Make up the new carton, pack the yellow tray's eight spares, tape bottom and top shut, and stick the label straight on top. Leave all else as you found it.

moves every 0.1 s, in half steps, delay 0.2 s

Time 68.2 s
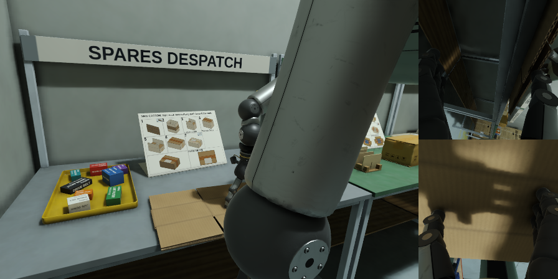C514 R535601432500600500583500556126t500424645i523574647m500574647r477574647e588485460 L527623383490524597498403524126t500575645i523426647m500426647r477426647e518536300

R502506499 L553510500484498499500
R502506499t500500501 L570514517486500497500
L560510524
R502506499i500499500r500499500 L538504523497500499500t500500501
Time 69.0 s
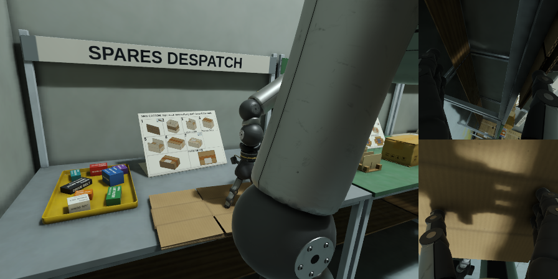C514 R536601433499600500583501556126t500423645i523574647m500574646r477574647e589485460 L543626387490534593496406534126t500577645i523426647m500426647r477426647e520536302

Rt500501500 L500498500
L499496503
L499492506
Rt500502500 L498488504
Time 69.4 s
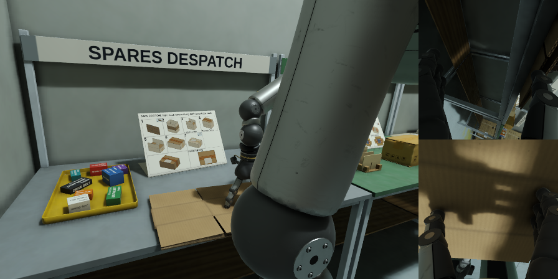C514 R536601433499600500583501556126t500424645i523574646m500574646r477574646e589485460 L543626387490534593496406534126t500575645i523426647m500426647r477426647e519536302

L498486501
L498486501
Rt500502501 L499488503
Ri500499501
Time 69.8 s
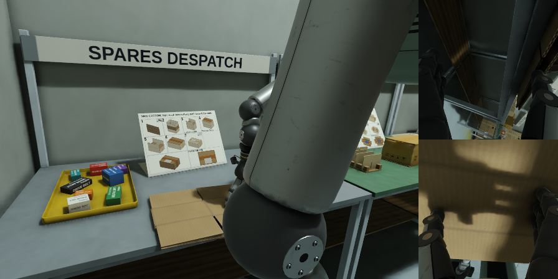C514 R535601433499600500583501556126t500424644i523574646m500574646r477574646e589485460 L542623387490534593496406534126t500574645i523426647m500426647r477426647e516535301

L499496503t500503499
hold
Rt500503502m500499501r500499501
hold
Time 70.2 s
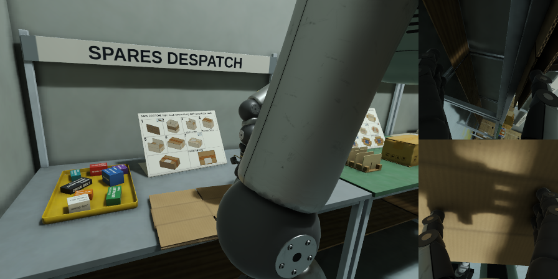C514 R535601433499600500583501556126t500424644i523574647m500574646r477574646e589485460 L542622388490534593496406534126t500574646i523426647m500426647r477426647e516535301

Lt500504499
Ri500498500 L498494504
L496492508t500504498
L489492512497500499500
L480492516492500498500
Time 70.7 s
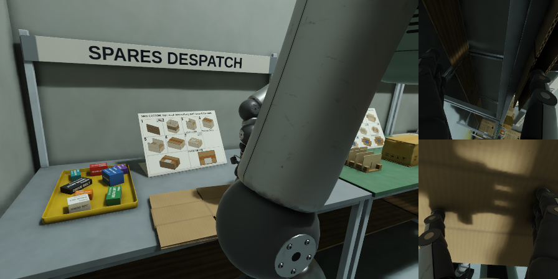C514 R535601432499600500583501556126t500424645i523574647m500574647r477574647e589485460 L542622388490534594496406534126t500575646i523426647m500426647r477426647e515535301

Rm500499500 L469492514490500500500t500505497
Rt500503501 L459492511492500498500
Ri500500501 L452492509493500497500t500506497
Ri500501500r500499500 L450494508494500499500t500506497
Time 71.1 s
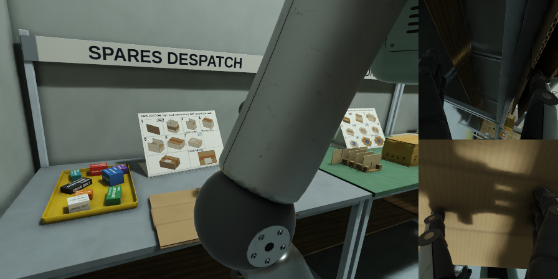C514 R535601432499600500583501556126t500424645i523573647m500574647r477574647e589485460 L537621391490539592496408539126t500574646i523426647m500426647r477426647e507532302

L447496508t500506497
Rt500505502 L446496510
Rr500499500 L459496511
L476496514t500506497
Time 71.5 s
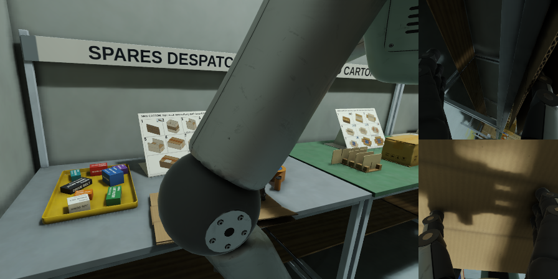C514 R535601433499600500583501555126t500422644i523574647m500573647r477574647e589485460 L526620393491542590496409542126t500575645i523426647m500426647r477426647e500528302

Rt500507503 L490498510
Lt500507497
Rt500507503r500501500 L498496504
Rt500508503m500501499r500501499 L498496504499498498500
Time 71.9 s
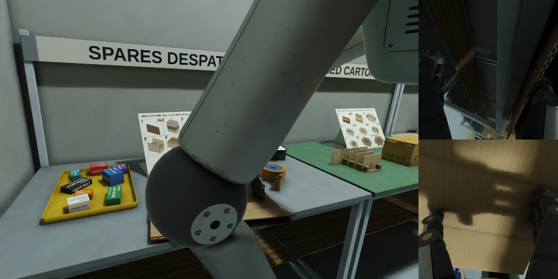C514 R535601433499600500584501555126t500422644i523574647m500573647r477572647e589485460 L522621394491542590496409542126t500575645i523426647m500426647r477426647e499528302

Rr500502499
Rt500508503
Rt500508503
Rr500501500
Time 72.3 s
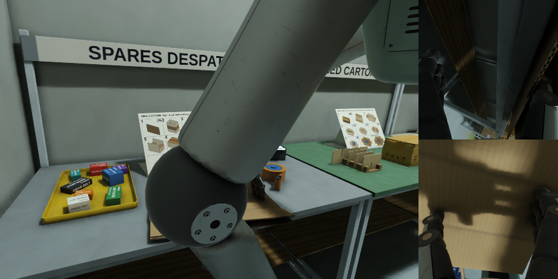C514 R535601433498600500584501555126t500423644i523574647m500574646r477573646e589485460 L521621394490542590496409542126t500575645i523426647m500426647r477426647e499527302

R509504499 L499500503
R510498498 L499504503
R518484502m500500501 L501508502
R526470509t500507503 L503510501t500506497
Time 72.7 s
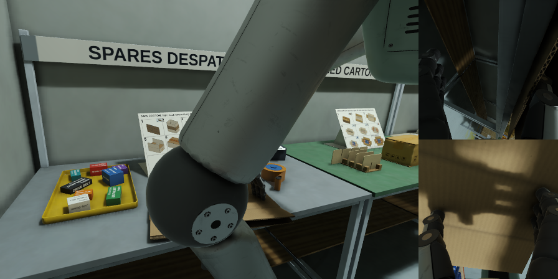C514 R535601432499600500583501555126t500425645i523574647m500574646r477575646e589485460 L521622395490542590496409542126t500576645i523426647m500426647r477426647e499528303

R530460511
R527460511t500499500m500499500r500499500 L502502496t500501499
R517472507t500495498
Rt500494498 Lt500499500
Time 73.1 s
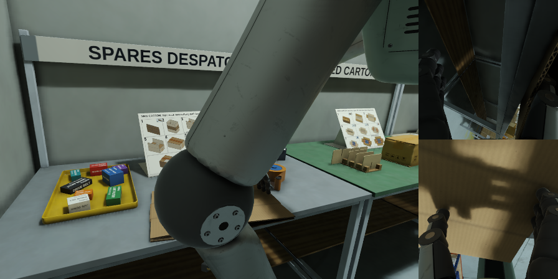C514 R541593435500600501583500556126t500431647i523574647m500574647r477575646e594480465 L521623395490542590495409542126t500581643i523426647m500426647r477426647e500529303

R502498499 Lt500498501
Rt500497499 Lt500497501
Lt500496502
Lt500496502
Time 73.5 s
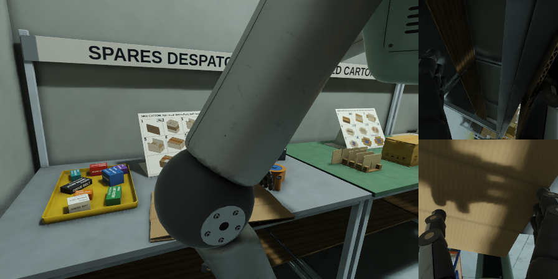C514 R541592435500600501583499556126t500425645i523574647m500574647r477574646e595479465 L521623395490542590495409542126t500579643i523426647m500426647r477426647e500529303

R503498501 Lt500496502
R501498502 Lt500496502
Lt500495502
hold
Lt500494503
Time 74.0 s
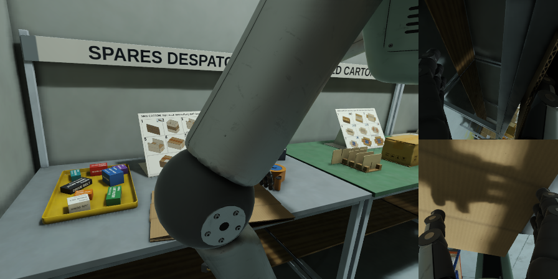C514 R541592435500600501583499556126t500424645i523574647m500574647r477574646e595479465 L521623395490542590495409542126t500578644i523426647m500426647r477426647e500529303

hold
R512494499497506509500 L502502499t500494503
R532482497492518530500 L502504499t500493503
R548472496486528546500 L503504501
R554466494480532553500 L503506501
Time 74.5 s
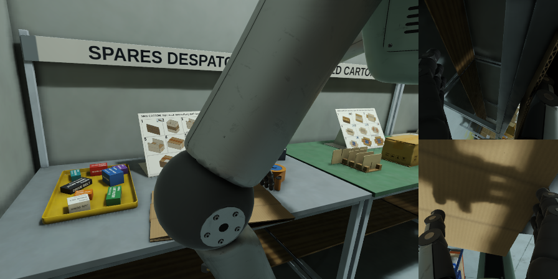C514 R543591435491600498586509551126t500424645i523574647m500574647r477574646e605479469 L521623395490542590495409541126t500578644i523426647m500426647r477426647e501529303

R553466495476532553500 Lt500491504
R550468495473530553500 L502506499
R539474497478522542500 Lt500490504
R520484501489512522500 Lt500489504
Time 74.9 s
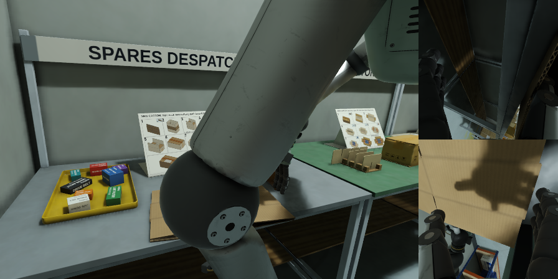C514 R554584433453588489584548525126t500424645i523574647m500574646r477574646e645479471 L521623395490541590495409541126t500579644i523426647m500426647r477426647e501529303

hold
Lt500488505
hold
Lt500487505
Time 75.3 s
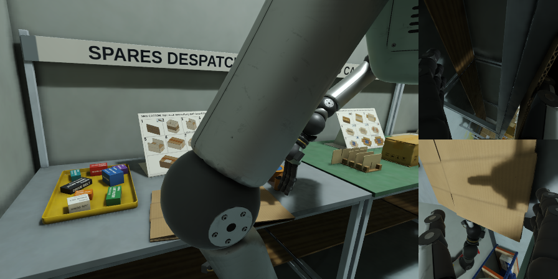C514 R556582433444582487580557518126t500424645i523574647m500574646r477574646e653479468 L521623395490541591495409541126t500579643i523426647m500426647r477426647e501529303

R503502498 Lt500486505
R502522496 Lt500486505
R500544493 Lt500485506
R499546491e477524499
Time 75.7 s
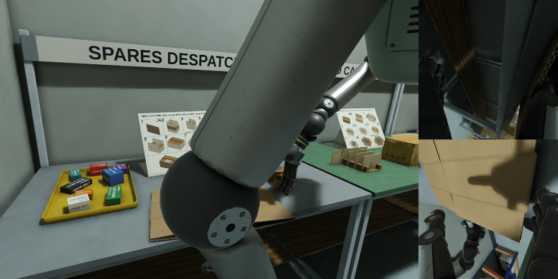C514 R556584433444582487580557518126t500424645i523574647m500574646r477574646e653480468 L521623395490541591495409541126t500578644i523426647m500426647r477426647e501529303

R495534493
R492518496 Lt500485506
R491506494 Lt500484506
R489500495
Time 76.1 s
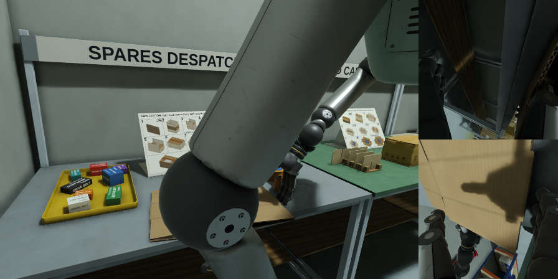C514 R555592432444582487580557518126t500424645i523574647m500574646r477574646e649484468 L521623395490541591495409541126t500577644i523426647m500426647r477426647e501529303

R488498496 Lt500484505
R491490497
R493478497 Lt500484505
R495466496
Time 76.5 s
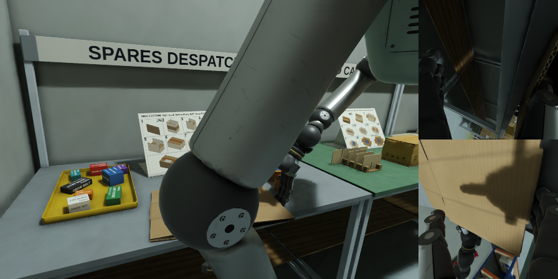C514 R553591431444582487580557518126t500424645i523574647m500574646r477574646e647485468 L521623395490541591495409541126t500577644i523426647m500426647r477426647e501529303

R495460496r500500501 Lt500483506
R489456495501500497500
R487458495502500492500
R489472495
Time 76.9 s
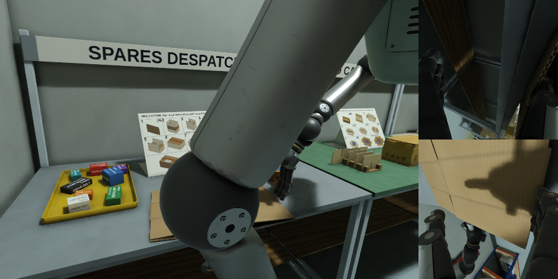C514 R552583431445582487580557518126t500424645i523574646m500574646r477575646e648481469 L521623395490541591495409540126t500577644i523426647m500426647r477426647e501529303

R496490498
Lt500483506
Lt500482506
R504500499499500503500
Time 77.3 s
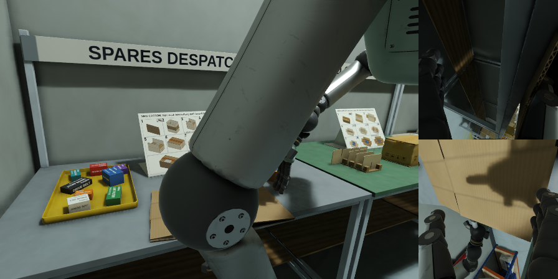C514 R550580430447584488582554519126t500424645i523574646m500574646r477574647e646479470 L521623395490541591495409540126t500577644i523426647m500426647r477426647e501529303

R532504504494500523500
R567510512488500550500
R567520516491500547500
R538534513498500526500e534524476 Lt500482506
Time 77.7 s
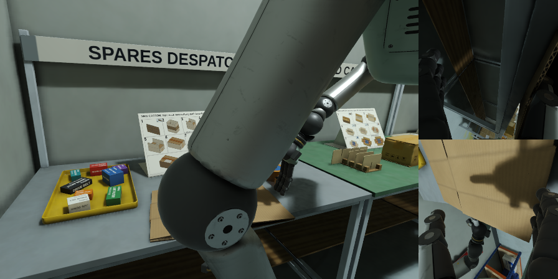C514 R556581431434573484571568515126t500424645i523574647m500574646r477574647e659480466 L521623395490540591495409540126t500576645i523426647m500426647r477426647e501529303

R505540504500500510500
R491538497
R485522496
R484508494 Lt500482506
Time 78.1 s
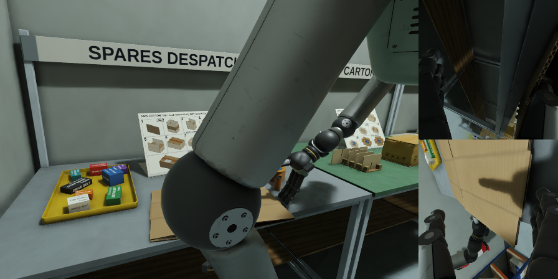C514 R560588433425564483563577514126t500424645i523574647m500574646r477574647e662485463 L521623395490541591495409540126t500576645i523426647m500426647r477426647e501529303

R484500494
R483498493
R487492495
R492480496
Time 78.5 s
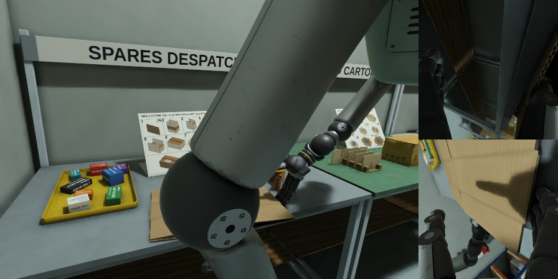C514 R556589432425564483563577514126t500424645i523574647m500574646r477574647e659488463 L521623395490540591495409540126t500576645i523426647m500426647r477426647e501529303

R496470498
R495466496r500499500
R496474498
Rm500499501r500498500
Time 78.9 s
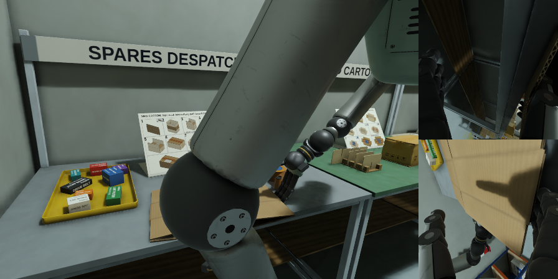C514 R555584431425564483563577514126t500424645i523575646m500575646r477575647e660485464 L521623395490540591495409540126t500576645i523426647m500426647r477426647e501529303

R499496498
Rm500498501
Ri500498501
R491484497501500497500
R481462494502500492500r500498501
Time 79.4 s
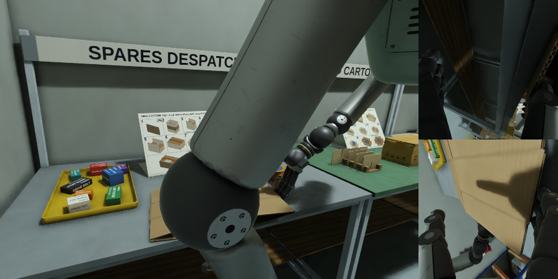C514 R555583431425564483563577514126t500424645i523575646m500575646r477575646e661484464 L521623395490540591495409540126t500576645i523426647m500426647r477426647e501529303

R473448492502500489500 Lt500481506
R468446488504500488500m500497501
R459446487504500485500i500497501r500497501
R454446486503500483500
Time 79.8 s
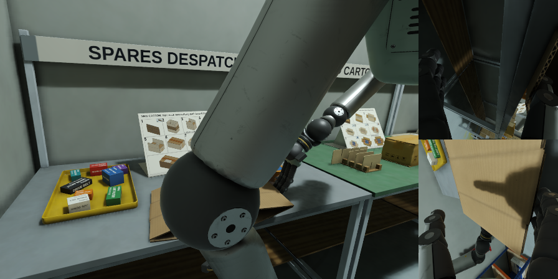C514 R551575431430569484568572515126t500424645i523575646m500575646r477575646e659480466 L521623395490540591495409540126t500576645i523426647m500426647r477426647e501529303

R447448483503498483500m500497501r500497502e433480527
R444452483503498483500e419480527
R439456482503500483500r500497501e405482525
R436458481503500483500r500497501e394482520
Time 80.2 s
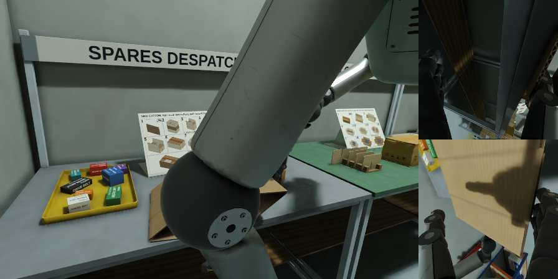C514 R542564428439578486576563518126t500424645i523574647m500574646r477574647e646476471 L521623395490540591495409540126t500576645i523426647m500426647r477426647e502529303

R433462481504500485500m500498501e387478513
R433470481504500485500
R434472482502500489500
R437476483
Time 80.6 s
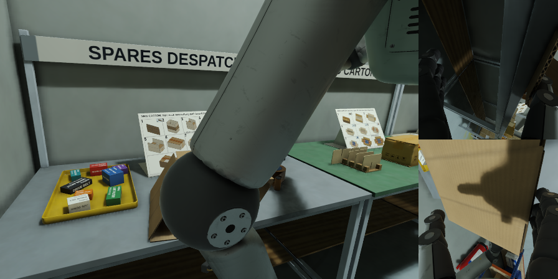C514 R528557425448585488582553520126t500424645i523573647m500573647r477573647e623472474 L521623395490540591495409540126t500576645i523426647m500426647r477426647e501529303

R443482484r500499500
R445486484i500499500m500499500
R462492490
hold
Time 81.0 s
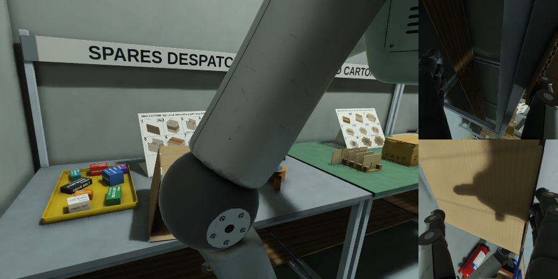C514 R515552422451586488584550520126t500424645i523573647m500573647r477573647e608471472 L521623395490540591495409540126t500576645i523426647m500426647r477426647e501529303

R499498498i500500501m500500501r500500501
R502498499i500500501r500501500
Rm500500501
Ri500499500m500499500
